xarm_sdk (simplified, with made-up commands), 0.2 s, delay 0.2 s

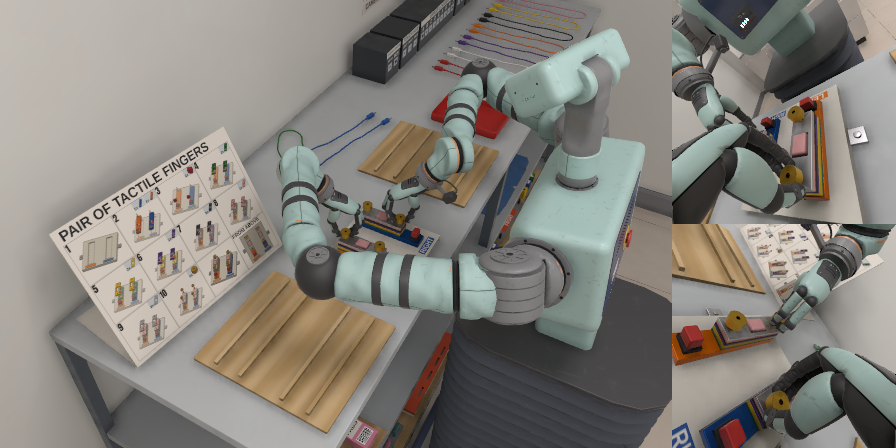R 388 -47 918, -1 0 -100, 93 36 -1, 16, tips 12 24 104, 18 53 105, 3 54 105. L 473 57 918, -1 -1 -100, 80 60 -1, 16, tips 13 -25 104, 18 -55 105, 4 -53 105. Base. Camera 11 926 1847, 36 -64 -68, -87 -50 1
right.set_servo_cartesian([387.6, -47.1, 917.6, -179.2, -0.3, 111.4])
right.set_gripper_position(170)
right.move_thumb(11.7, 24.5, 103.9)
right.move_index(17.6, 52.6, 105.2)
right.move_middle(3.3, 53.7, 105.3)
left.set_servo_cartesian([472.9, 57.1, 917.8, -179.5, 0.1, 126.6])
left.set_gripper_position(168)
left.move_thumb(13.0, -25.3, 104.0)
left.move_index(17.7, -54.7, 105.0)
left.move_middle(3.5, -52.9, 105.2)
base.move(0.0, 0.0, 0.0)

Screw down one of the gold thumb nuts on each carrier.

right.set_servo_cartesian([388.3, -45.6, 919.0, -180.1, -0.1, 95.3])
right.set_gripper_position(15)
right.move_thumb(13.6, 31.5, 102.2)
right.move_index(17.2, 48.0, 104.0)
right.move_middle(3.5, 50.3, 104.2)
left.set_servo_cartesian([473.1, 57.2, 919.2, -179.8, -0.1, 110.3])
left.set_gripper_position(11)
left.move_thumb(13.1, -29.4, 102.9)
left.move_index(17.7, -50.7, 104.0)
left.move_middle(3.8, -50.4, 104.4)
base.move(0.0, 0.2, 0.0)
